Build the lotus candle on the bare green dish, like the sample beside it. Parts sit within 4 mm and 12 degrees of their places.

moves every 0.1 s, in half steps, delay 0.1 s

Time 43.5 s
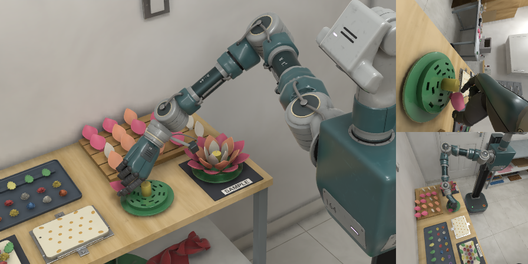C535 R441746548430571508489501401032t514515625i515578625m507544565r490541558l479541552e541664586

Rm500500506r500499506l500499505
Rm500500506l500499504
Rm500500504r500499504l500500503
hold
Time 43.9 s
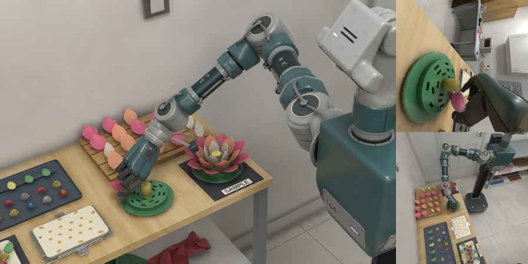C535 R441746548430571508489501401033t514514625i515579625m507544572r491540563l478539557e541664586

Rm500500502r500500502l500500502
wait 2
R501496498
R501492498
R503482499
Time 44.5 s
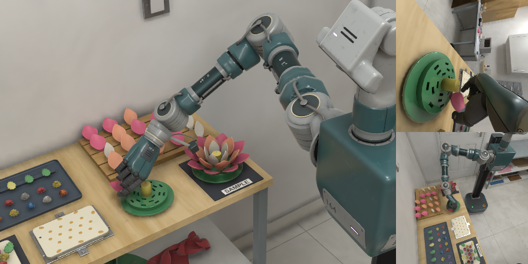C535 R441746548430571508489501401033t514514625i515579625m507544574r491540566l478539560e541664586

R503472499
R503462499
R503458499
R501460503500504500500
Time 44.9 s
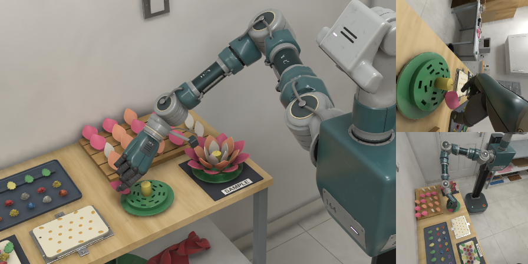C535 R441739548430571508489501401033t514514625i515579625m507544574r491540566l478539560e543659585

R498468510500508500500i500501500
R492478527500520496500
R486488551497536492500i500501500
R480494581495554491500
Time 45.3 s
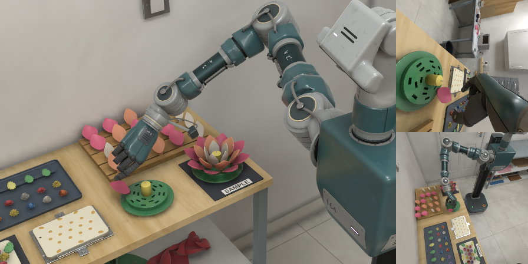C535 R440733553433573516478501402033t514514625i515580625m507544574r491540566l478539560e544653584

R474498604494566489500
R469498620492572488500
R467496625491570490500
R467496630492558494500
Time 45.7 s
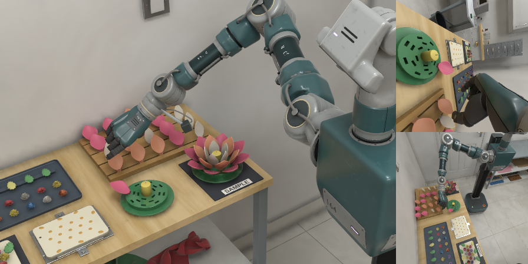C535 R435733578453579539435499424033t514513625i515580625m507544574r491540566l478539560e537644580

R469498630493544497500
R472498628496528498500
R475498620498514499500
R479500598
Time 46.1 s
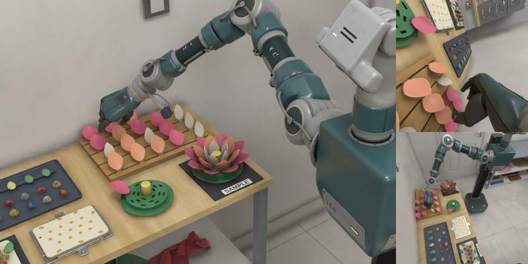C535 R429733603467582546417498445033t514513625i515580625m507544574r491540566l478539560e531646579

R486504571
R493506541
R498506519
hold
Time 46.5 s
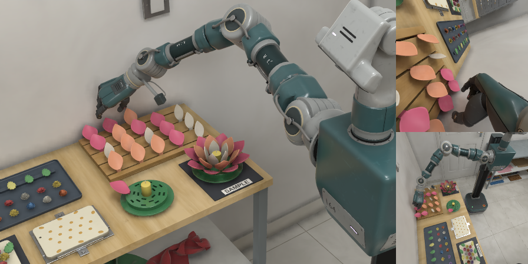C535 R426735620468583546415497447033t514513625i515580625m507544574r491540566l478539560e526655580

R503498499502500501500
hold
hold
hold
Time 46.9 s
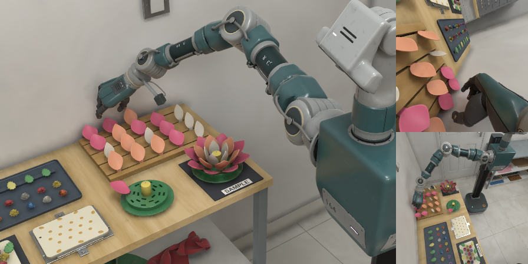C535 R426735621468583547415498447033t514513625i515580625m507544574r491540566l478539560e526656580

R501502498
R500504500
R498512504502500501500
R497522507504500502500
R495532507504500502500
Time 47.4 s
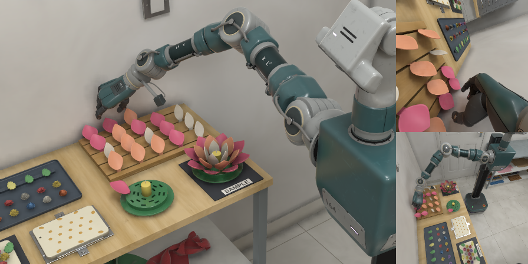C535 R425737622468582547415498447033t514513625i515580625m507544574r491540566l478539560e524659580

R496536505504500502500
R499534502
R502526501
R503514499
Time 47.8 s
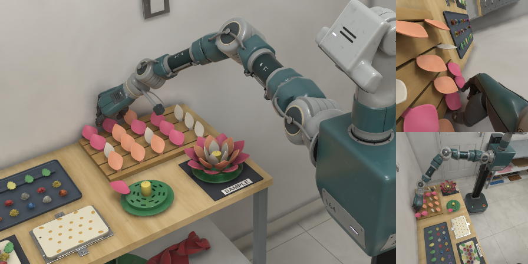C535 R424744623468581549415498447033t514513625i515580625m507544574r491540566l478539560e523664580

R503506497
hold
hold
hold
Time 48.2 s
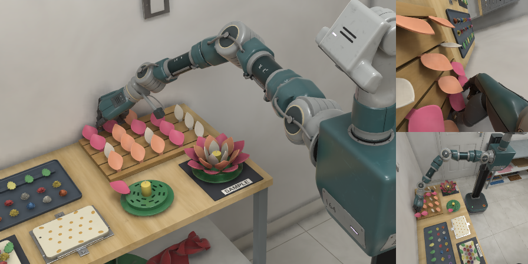C535 R424746623468581549415498447033t514513625i515580625m507544574r491540566l478539560e522665580

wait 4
R505498498
hold
hold
hold
R505500498
R505502498t500501500i500499500
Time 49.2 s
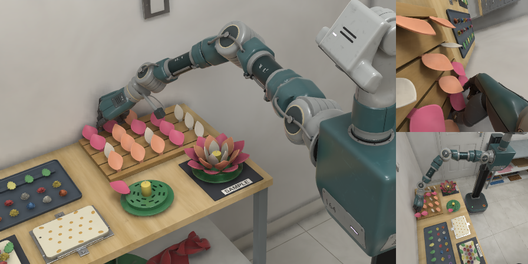C535 R424747623468581549415498447033t514513625i515580625m507544574r491540566l478539560e523665580

R505500498
hold
hold
hold
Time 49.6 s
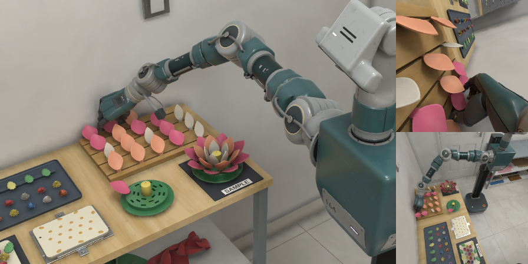C535 R425747623468581549415498447032t515514625i515580625m507544574r491540566l478539560e523665581

Rt500505500i500495500
hold
Ri500495500
hold
Rt501506499i501493499m500500497r499500498l501500498
Rt501507499r500500497
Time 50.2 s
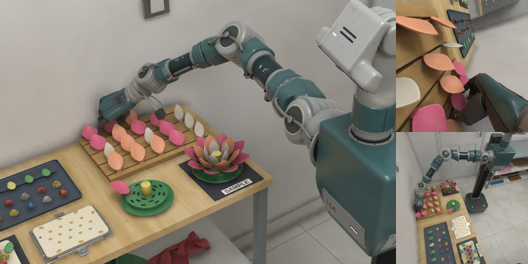C535 R425747623468581549415498447028t515517625i515576626m507544574r491540566l478539560e523665581

R503498497504500502500t501508499i501492499m500500497l501500497
R503496497507500503500t500508499m500500497r500500497
R504492495507502505500m500500497r500500497l500500498
R504490495505500504500m500500497l500500498
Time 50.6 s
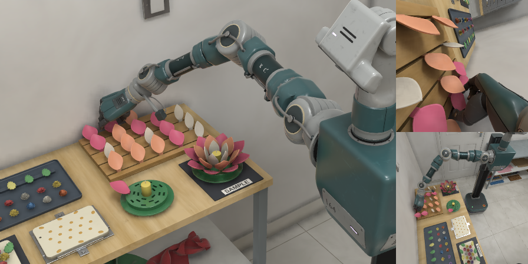C535 R425747623467579551415499447026t515518624i515575625m507544570r490540562l479539556e524664581

R504490495504500502500m500500497r500500497l500501498
hold
Rm500500497r500501498l500501498
hold
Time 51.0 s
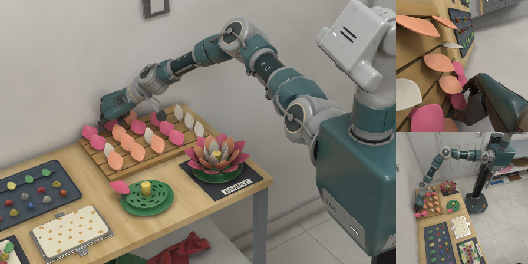C535 R425745623466578553415499447026t515518624i515575625m507544566r491541559l479540553e525663581

hold
Rm500501499r499501499l500501499
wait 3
R503496499
R503492499
R503486497
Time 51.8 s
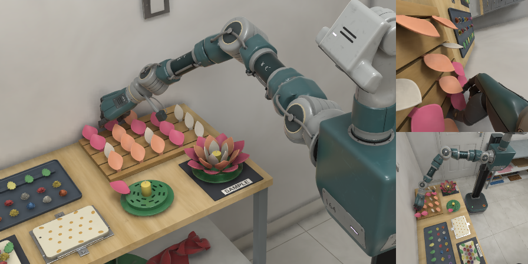C535 R425745623466578553415499447027t515518624i515575625m507545564r490542557l478541552e525663581

R502480496
R501476498
R503472497
R503466497
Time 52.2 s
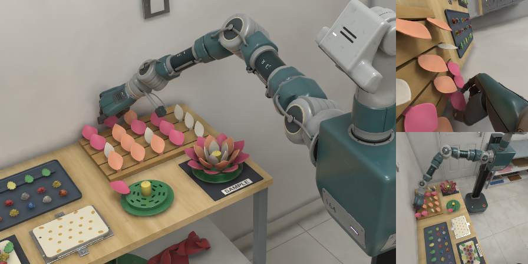C535 R425740623466578553415499447027t515518624i515575625m507545564r490542557l478541552e525659581

R504460500
R503456499
R503458497
R504462495
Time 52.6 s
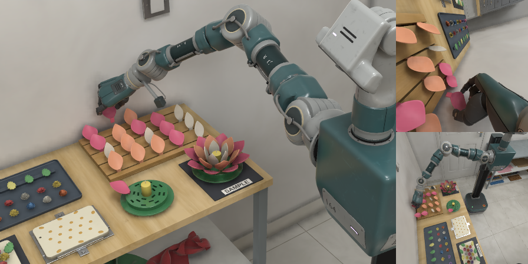C535 R425732623466577553415499447027t515518624i515575625m507545564r490542557l478541552e526655580

R507468484502498501500
R515474465504498502500
R526486437505498504500
R536492409507496505500
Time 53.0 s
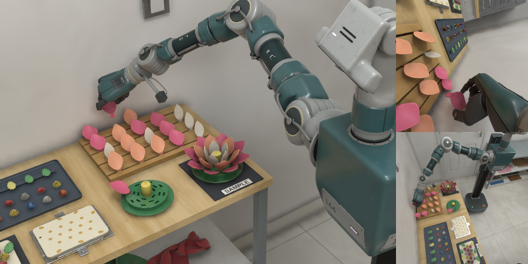C535 R427726615464576555416499446027t515518624i515575625m507545564r490542557l478541552e531646579

R544498386509494504500
R548500372511494505500
R549504364510494507500e533482499
R549504364510494507500
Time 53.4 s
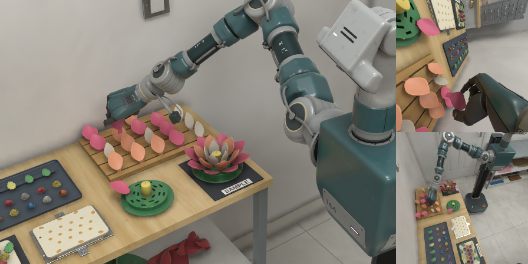C535 R437726589458569559418499442027t515518624i515575625m507545564r490542557l478541552e541640579

R547504368510494507500
R545504378510494507500
R536512398508494506500
R527520424505496502500
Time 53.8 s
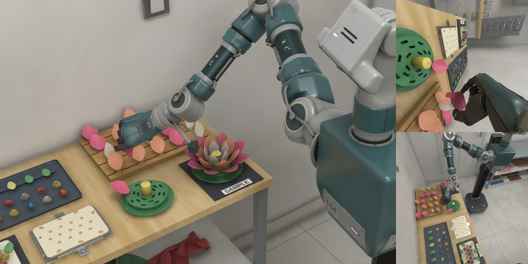C535 R445726565453563561421499439027t515518624i515575625m507545564r490542557l478541552e542639579

R516520454504498502500
R508514477
R504506491
hold
